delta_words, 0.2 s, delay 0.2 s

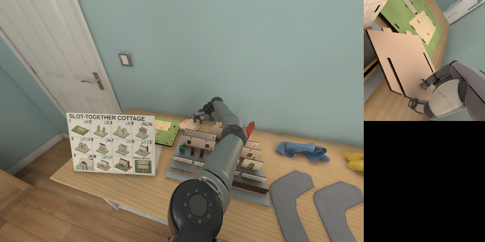R 109 541 629, 3 100 6, -91 0 41, 10, tips 13 24 104, 13 55 105, 5 38 53, -9 36 47. Base. Head -75 40. Camera 602, 0 64 76, 100 0 0

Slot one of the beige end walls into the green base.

R up 34 close 10t501519493i503480493m500500500r500500500 E501500
